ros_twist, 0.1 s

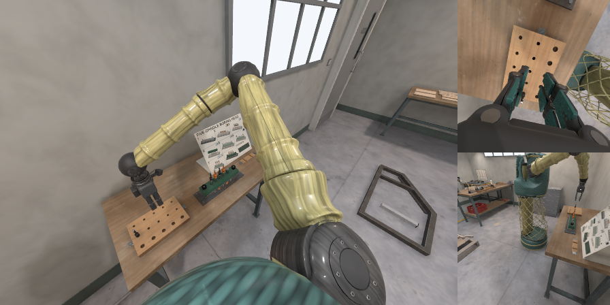R 620 -61 1002, -1 -1 -100, -100 -3 1, 30. Base. Camera 114 -57 1608, 57 -51 -64, -66 -75 0

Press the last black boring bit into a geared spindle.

twist: {linear: {x: 0.001, y: 0.225, z: -0.040}, angular: {x: 0.00, y: 0.00, z: 0.00}}
gripper: {position: 0.031}
cmd_vel: {linear: {x: 0.000, y: 0.000}, angular: {z: 0.00}}
